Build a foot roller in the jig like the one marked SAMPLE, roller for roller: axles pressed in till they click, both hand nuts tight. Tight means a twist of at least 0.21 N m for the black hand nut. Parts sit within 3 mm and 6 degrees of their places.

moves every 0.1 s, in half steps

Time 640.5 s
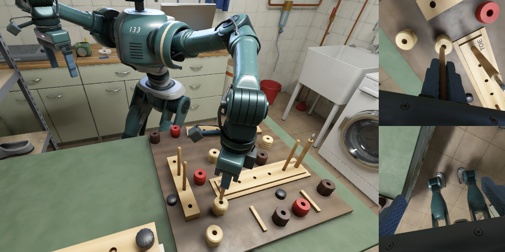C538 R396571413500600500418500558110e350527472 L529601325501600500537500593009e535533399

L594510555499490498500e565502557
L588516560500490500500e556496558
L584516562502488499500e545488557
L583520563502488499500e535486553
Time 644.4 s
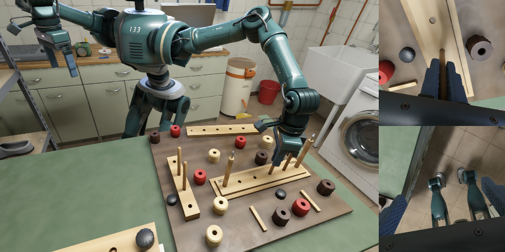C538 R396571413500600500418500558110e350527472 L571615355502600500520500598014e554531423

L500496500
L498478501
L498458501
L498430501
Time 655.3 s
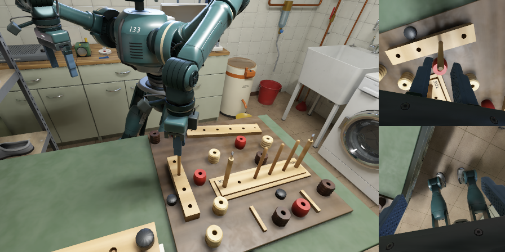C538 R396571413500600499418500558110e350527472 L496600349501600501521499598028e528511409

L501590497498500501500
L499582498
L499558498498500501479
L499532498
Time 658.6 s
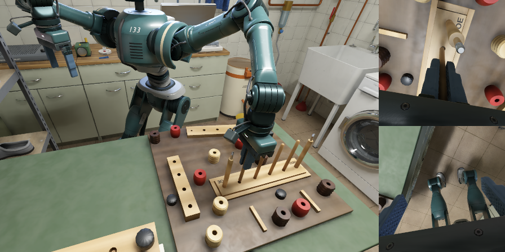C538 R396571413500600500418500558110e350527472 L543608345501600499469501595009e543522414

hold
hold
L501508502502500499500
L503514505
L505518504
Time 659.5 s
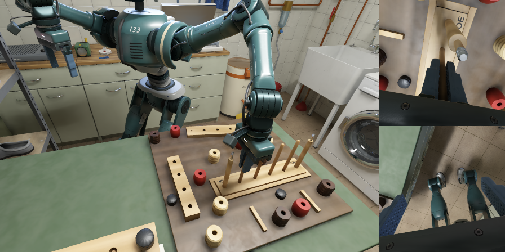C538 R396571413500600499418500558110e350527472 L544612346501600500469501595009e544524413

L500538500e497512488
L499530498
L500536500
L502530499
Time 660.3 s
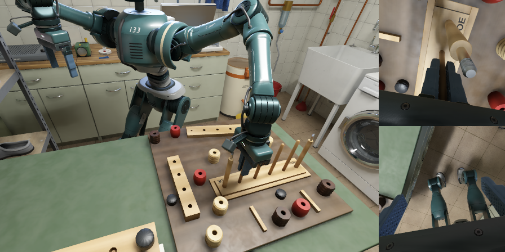C538 R396571413500600500418500558110e350528472 L544616346501600500470500595009e544525412

L500492500
hold
hold
hold
L500500500
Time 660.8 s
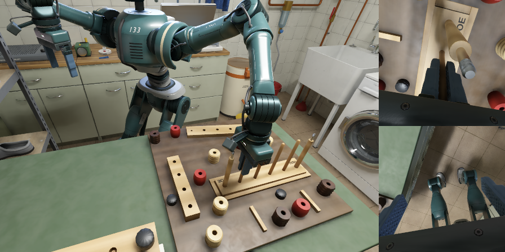C538 R396571413500600500418500558110e350527472 L544615346500600500469500595009e544525412

L500502500501500497519
hold
L500496500
L501480502
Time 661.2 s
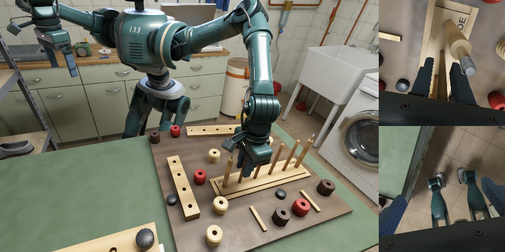C538 R396571413500600500418500558110e350527472 L544615346502600500469500595028e543524412

L500458500
L500430500
L499410498
L499404491499496503500
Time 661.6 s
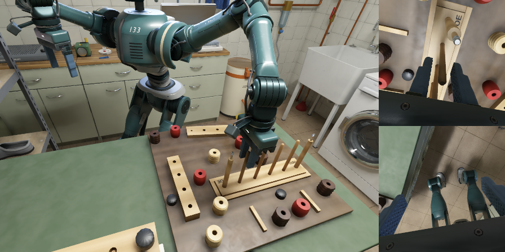C538 R396571413500600500418500558110e350527472 L544602345502600500469500595028e542519415

L500412477499490505528
L504444447495480512500
L501480421494470517500
L486520411491462521500
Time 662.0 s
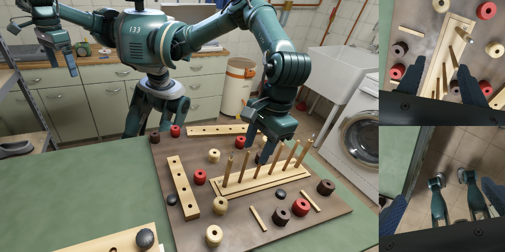C538 R396571413500600499418500558110e350527472 L544589336494600497457501590052e540521411

L465544414488458523500e481548446
L447558424484456521500e484538461
L438564432481458520500e490532471
L434568434480458518500
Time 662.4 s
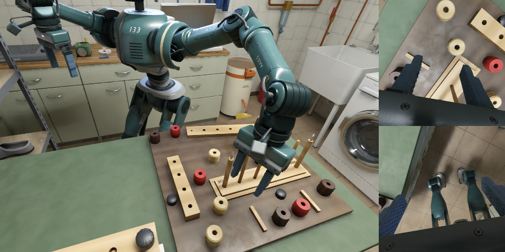C538 R396571413500600499418500558110e350527472 L535600320482597483432500573056e537530402

L435566436479460516500
L440562440481462515500
L446556446482466513500
L460544458484472509500
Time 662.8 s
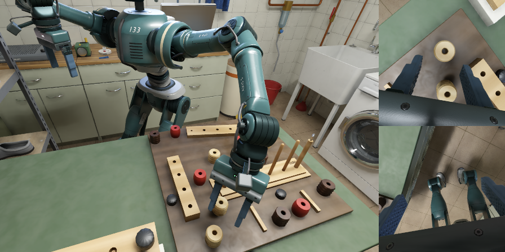C538 R396571413500600499418500558110e350527472 L523613307480592466415500553056e533535396

L472528472490482506500
L486514487495490503500
hold
hold
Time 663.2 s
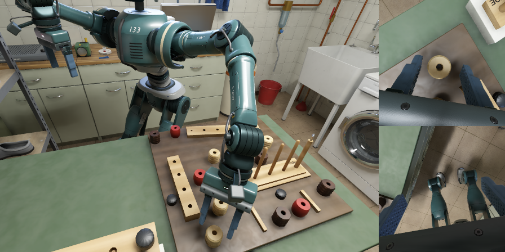C538 R396571413500600499418500558110e350527472 L519616304481590460411501545056e531536394

hold
L500520500
L502538499
L502548499
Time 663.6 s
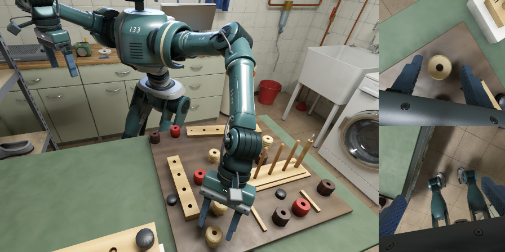C538 R396571413500600499418500558110e350527472 L519620304481590460411501545056e530538394

L502542499497502499460
L501528502498502501460
L500512500498500501460
L499502498500500500460
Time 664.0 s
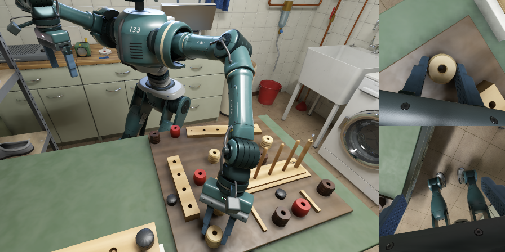C538 R396571413500600499418500558110e350527472 L520626304480589459411501545038e531542393

L500502500500500500490
L500502500500500500490
L500502500500500500490
hold
hold
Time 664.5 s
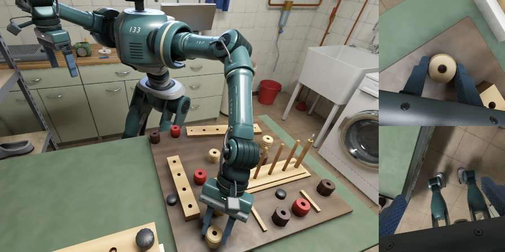C538 R396571413500600499418500558110e350527472 L520626304480589459411501546038e531542393

hold
L502484503500498500500
L505464509500494500500
L513438523500486500500
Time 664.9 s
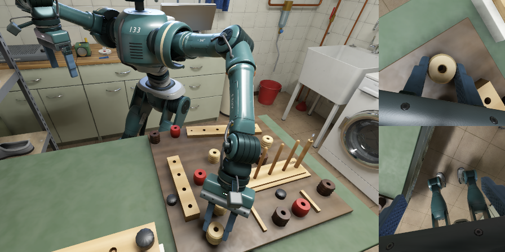C538 R396571413500600500418500558110e350527472 L520622305481589459410501543038e531539394

L523428540500476500500
L533420553500468500500
L536420558502466499500e484398553
L537420557502466499500
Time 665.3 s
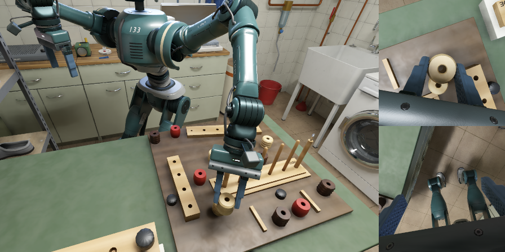C538 R396571413500600500418500558110e350527472 L526605316491589455403501522038e532521404

L537420557502464499500
L536420558502464499500
L537418560500464500500
L536428562500466500500e485444566
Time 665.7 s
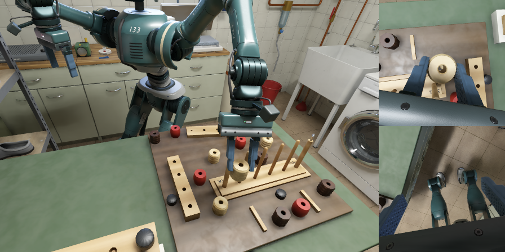C538 R396571413500600500418500558110e350527472 L534589328502589454400501497038e526504416

L539442563502466499500e499458570
L541470567502466499500e505470562
L541492567502466499500e516482556
L531508554500474500500e522494543
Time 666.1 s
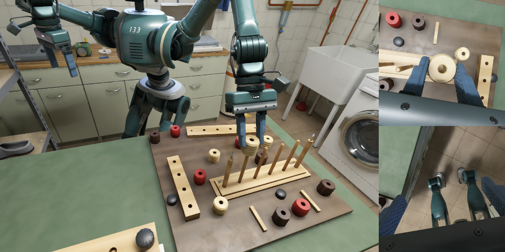C538 R396571413500600500418500558110e350527472 L542583341513589456404501474038e528497430

L521512536500484500500e518500527
L510510517e509500511
L503504505e504500502
hold
hold
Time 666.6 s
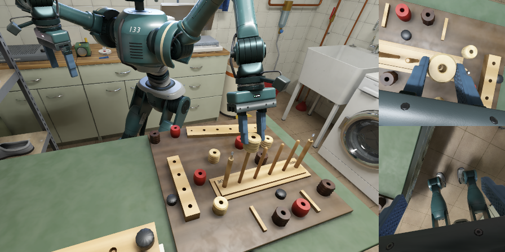C538 R396571413500600500418500558110e350527472 L544585345515589456405501469037e530497433

L501514502e507506496
L501530502e516514491
L503546501e523522487
L502558499e526528481
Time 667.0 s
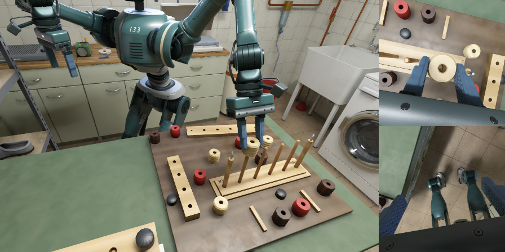C538 R396571413500600500418500558110e350527472 L544590345515589456405501470037e533500432

L500578500e517530465
L500594500e496526445
L502604499500498500500e476524426
L502600499e462524418
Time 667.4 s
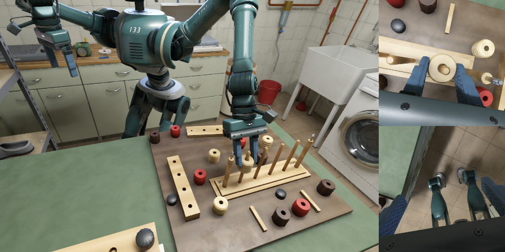C538 R396571413500600499418500558110e350527472 L544608345515589457405501469037e533506421

L503582501e455524426
L501558502e457520442
L501532502e471512466
L500510500
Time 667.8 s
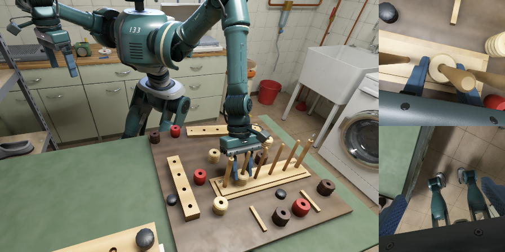C538 R396571413500600500418500558110e350527472 L544622345515589457405501469037e526510409

hold
hold
L500498500500500500510
L500494500500500500508
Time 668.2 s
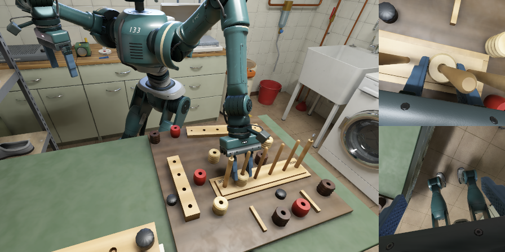C538 R396571413500600500418500558110e350528472 L544622345515589457405501469042e526510409

L500478500
L500458500
L500432500
L500412500
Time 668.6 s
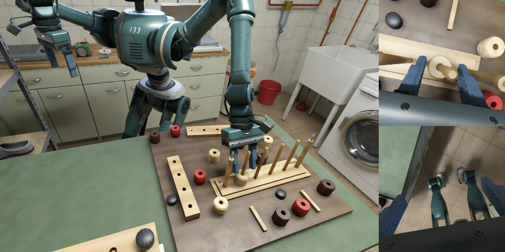C538 R396571413500600500418500558110e350528472 L544611345515589456405501469045e531507417

L500400500
L497402502502500499511e532484572
L487426514e526490561
L480456530e519492554
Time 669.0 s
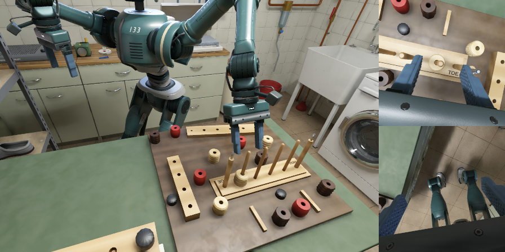C538 R396571413500600500418500558110e350527472 L543593347515589457405501469056e538503432

L468500548e515496542
L460536560e515502530
L458562563e521514516
L458574563e535530508
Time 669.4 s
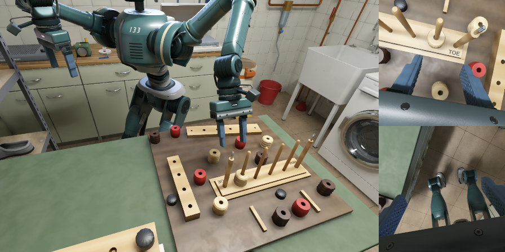C538 R396571413500600500418500558110e350528472 L535601359516589457405501469056e541504439

L460574560e548546503
L464570553e544546496
L470556540
L479538528
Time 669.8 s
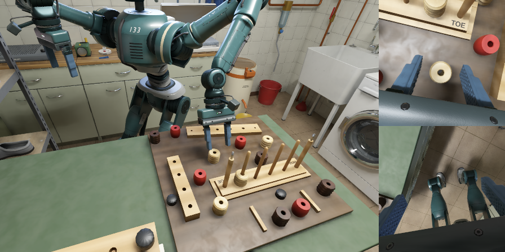C538 R396571413500600500418500558110e350528472 L528614369515589457405501469056e549512438

L490518515
hold
hold
L500500500
L500504500
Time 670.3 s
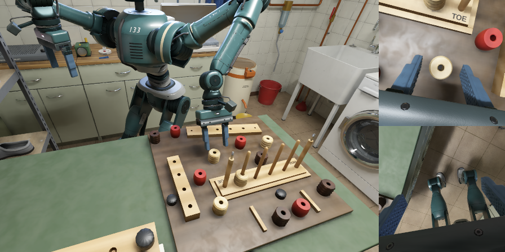C538 R396571413500600500418500558110e350528472 L527616370515589457405501469056e550514437

L497520499
L496536498
L499544498
L500542500500502500460
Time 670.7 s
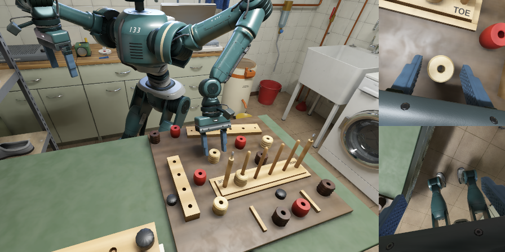C538 R396571413500600500418500558110e350528472 L526623370515589457405501469056e553519434

L500528500500502500460
L500512500498500501460
L500502500500500500460
L501500502500500500490
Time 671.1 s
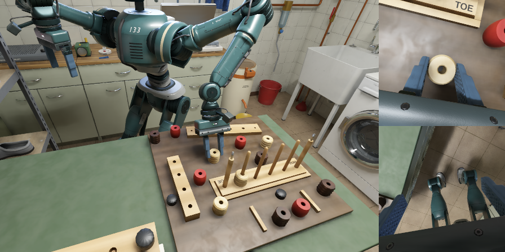C538 R396571413500600499418500558110e350528472 L526626370515589457405501470038e554522432

L500500500500500500490
L500500500500500500490
hold
hold
L503480498
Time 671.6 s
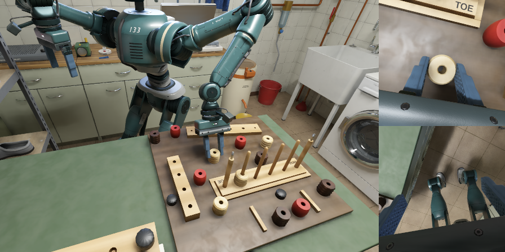C538 R396571413500600500418500558110e350528472 L526626370515589457405501470038e554522432

L513456495
L534434487
L553420479
L563412473e475448556
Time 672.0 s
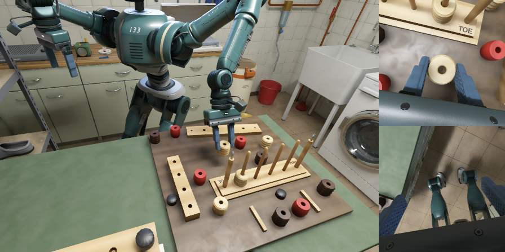C538 R396571413500600500418500558110e350528472 L535611367515589457405501470038e549511439

L565410472e511494567
L567410473e541534576
L567412475e548554563
L567416475e534542538
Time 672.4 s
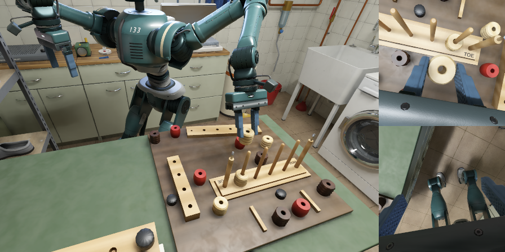C538 R396571413500600500418500558110e350528472 L548592362514589457405500469038e554515453

L572420472e519526517
L581444468
L586472465
L574498469
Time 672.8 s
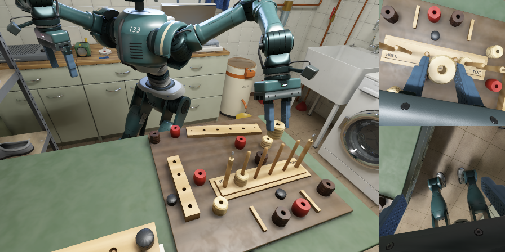C538 R396571413500600499418500558110e350527472 L565583355514589457405501469038e558521454

L553512479
L526512490
L510504497
hold
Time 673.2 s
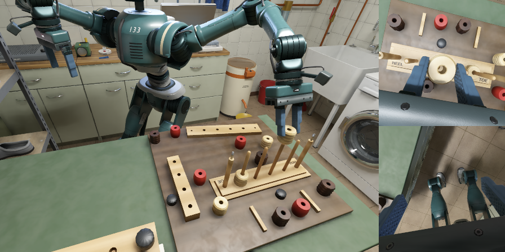C538 R396571413500600499418500558110e350527472 L570584353515589457405501469038e559523451

hold
hold
L503516501
L504532502
L503546501
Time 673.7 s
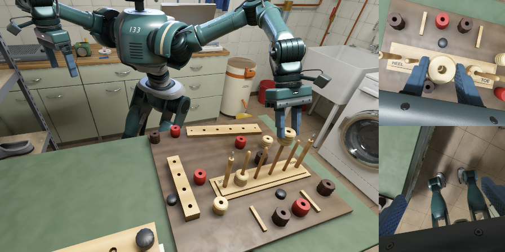C538 R396571413500600499418500558110e350527472 L571587353515589457405501469038e559524451

L500556500498500501500
L500576500
L502594499
L500606500
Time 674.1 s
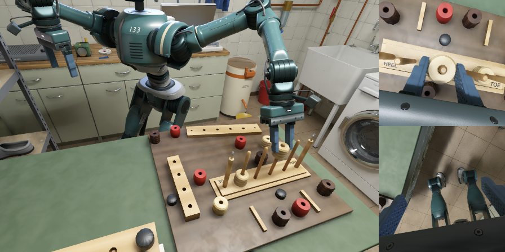C538 R396571413500600499418500558110e350527472 L571603353515589456405501469038e561527448

L500602500e506526466
L501584502e506526471
L500560500
L500530500
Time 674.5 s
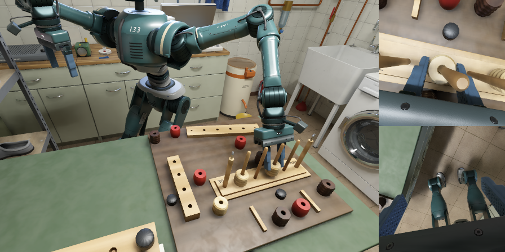C538 R396571413500600499418500558110e350527472 L571621353514589456405501470038e562532441

L501510502
hold
hold
L500500500500500500510
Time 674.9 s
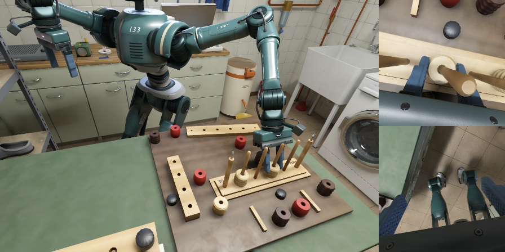C538 R396571413500600500418500558110e350527472 L571622353515589456405501470038e562532441

L500496500500500500507
L500476500
L500452500
L500422500
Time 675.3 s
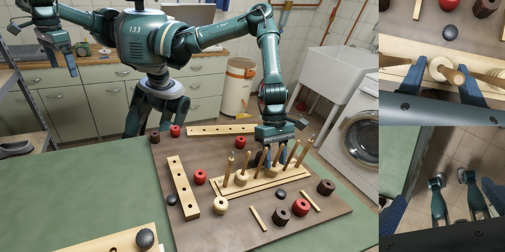C538 R396571413500600500418500558110e350527472 L571615353515589456405501470045e561530443

L498402501
L497406511502496499500
L495426524503492501511e492476539
L493476543501486502500
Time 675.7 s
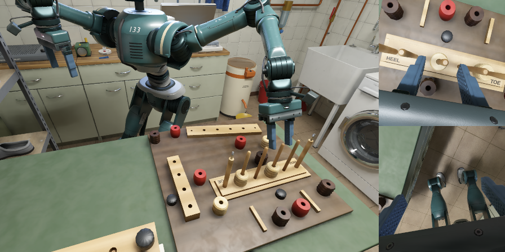C538 R396571413500600500418500558110e350527472 L570598357516589457406501466052e560525450

L492524558498478501500
L493566560500474500500
L495584547500474500500
L496576533501478502500
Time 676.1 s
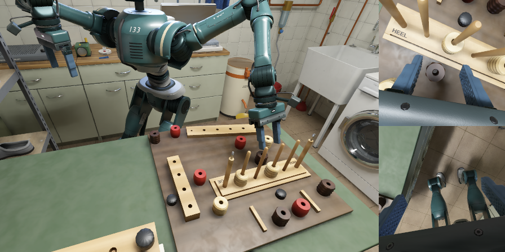C538 R396571413500600500418500558110e350527472 L569611368524589460413501450056e557520452

L497554523501484502500
L498526513
hold
hold
hold
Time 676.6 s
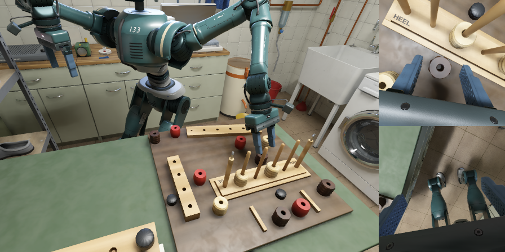C538 R396571413500600499418500558110e350527472 L569616370525589462416500446056e557520450

L500520500
L500538500502500499500
L499548498
L499542498499498498460
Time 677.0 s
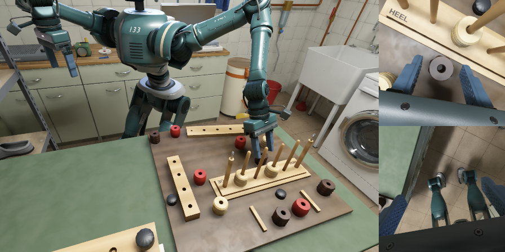C538 R396571413500600500418500558110e350527472 L569622370525589463416501446056e558523446

L500526500499498498460
L500512500500500500460
L501502502500500500460
L501500502500500500490
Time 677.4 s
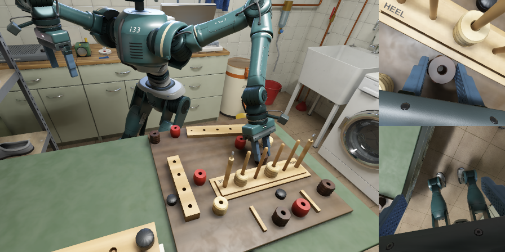C538 R396571413500600499418500558110e350527472 L569626370526589462416501445039e559525445

L500500500500500500490
L500500500500500500490
hold
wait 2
L498480497500502500500
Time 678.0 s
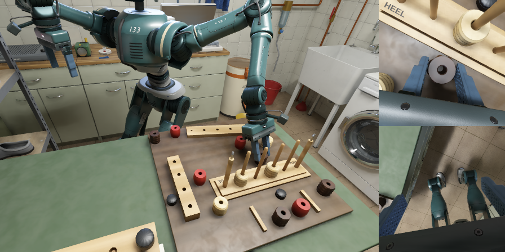C538 R396571413500600500418500558110e350527472 L568626370526589462416501445039e559524445

L496454493
L489424481500508500500e489474525
L483406471500512500500e489478525
L481398463500516500500e492482526
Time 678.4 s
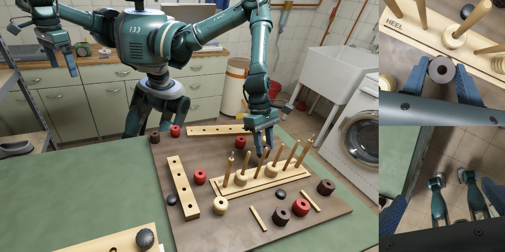C538 R396571413500600500418500558110e350527472 L566612366524589461414501450039e557520449

L480394461500516500500e494488522
L478396462500516500500
L478398462500516500500
L479416459500516500500
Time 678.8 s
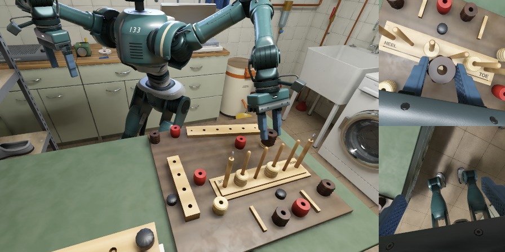C538 R396571413500600500418500558110e350527472 L562590358520589459409502460039e556518452

L477440456500516500500
L478482457500512500500
L483512466500508500500
L491516480500506500500
